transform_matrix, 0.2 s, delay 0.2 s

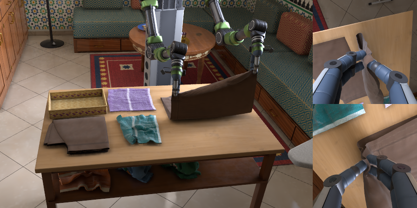R 687 -287 158, 14 -3 -99, -85 50 -13, 0, tips 0 -5 146, 12 11 147, -12 11 147. L 777 132 274, 17 -4 -98, 85 -50 17, 0, tips 0 7 147, 12 -6 148, -12 -7 147. Base. Camera 2071 -1035 1036, -78 36 -52, 39 92 5
right matrix: -0.502 -0.854 0.137 0.687 -0.864 0.502 -0.033 -0.287 -0.041 -0.135 -0.990 0.158; gripper: 0.000; thumb: 0.000 -0.005 0.146; index: 0.012 0.011 0.147; middle: -0.012 0.011 0.147
left matrix: 0.494 0.852 0.173 0.777 0.868 -0.496 -0.038 0.132 0.054 0.169 -0.984 0.274; gripper: 0.000; thumb: 0.000 0.007 0.147; index: 0.012 -0.006 0.148; middle: -0.012 -0.007 0.147
base: 0.000 0.000 0.000

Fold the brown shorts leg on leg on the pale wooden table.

right matrix: -0.502 -0.854 0.137 0.687 -0.864 0.503 -0.033 -0.288 -0.040 -0.135 -0.990 0.158; thumb: 0.000 0.004 0.142; index: 0.012 0.004 0.145; middle: -0.012 0.003 0.145
left matrix: 0.494 0.852 0.174 0.777 0.868 -0.496 -0.038 0.132 0.054 0.169 -0.984 0.275; thumb: 0.000 -0.003 0.142; index: 0.012 0.002 0.144; middle: -0.012 0.000 0.144
base: 0.000 0.000 0.001
